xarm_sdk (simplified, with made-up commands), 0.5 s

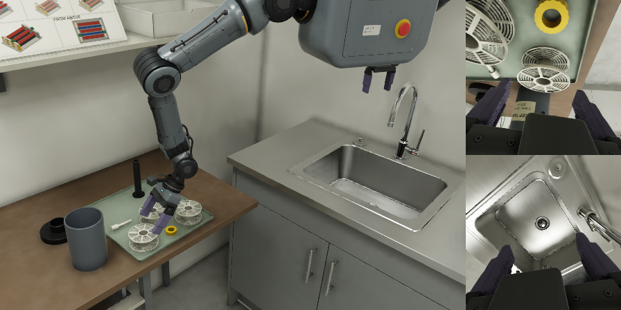R 314 -380 371, 0 0 -100, 0 -100 0, 94. L 133 565 82, -10 57 -82, -99 -16 0, 94. Base. Camera -923 739 888, 81 -34 -47, -37 -93 4
right.set_servo_cartesian([314.2, -379.5, 371.3, -180.0, 0.0, 0.1])
right.set_gripper_position(850)
left.set_servo_cartesian([133.2, 565.1, 81.8, 179.7, 35.2, -80.8])
left.set_gripper_position(850)
base.move(0.0, 0.0, 0.0)

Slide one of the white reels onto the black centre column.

right.set_servo_cartesian([314.3, -379.6, 371.3, -180.0, 0.0, 0.1])
left.set_servo_cartesian([132.3, 570.5, 73.6, 179.8, 35.1, -80.9])
